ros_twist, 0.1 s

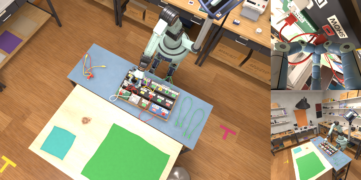R 512 -56 101, 70 3 -72, -31 91 -26, 1, tips 0 -9 133, 5 3 131, -8 6 133. Base. Camera 1087 271 1626, -34 -18 -92, -52 85 2

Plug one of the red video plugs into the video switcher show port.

twist: {linear: {x: -0.005, y: -0.001, z: -0.002}, angular: {x: -0.03, y: -0.14, z: 0.54}}
gripper: {position: 0.001}
thumb: {thumb_x: 0.000, thumb_y: 0.000, thumb_z: 0.000}
index: {index_x: 0.000, index_y: 0.000, index_z: 0.000}
middle: {middle_x: 0.000, middle_y: 0.000, middle_z: 0.000}
cmd_vel: {linear: {x: 0.000, y: 0.000}, angular: {z: 0.00}}
